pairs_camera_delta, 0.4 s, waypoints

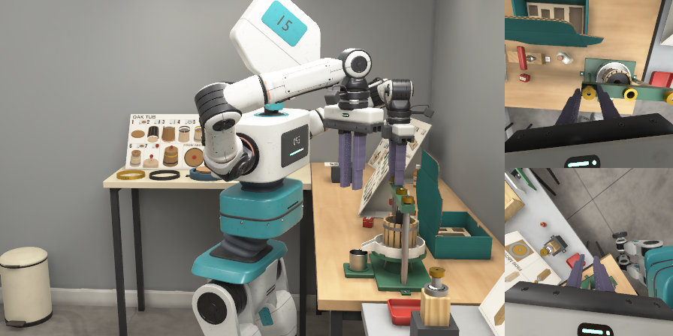R 217 32 1328, 1 98 21, -67 -15 73, 22. L 419 32 1763, 1 97 22, 13 22 -97, 40. Base. Camera 679, -1 -98 -22

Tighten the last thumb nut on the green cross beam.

R: position x=+0 y=+0 z=+0 | L: position x=+0 y=+0 z=+0 rotation rx=-0.9 ry=-48.6 rz=-11.1 | base forward=+0 left=+0 turn_left=+0.0
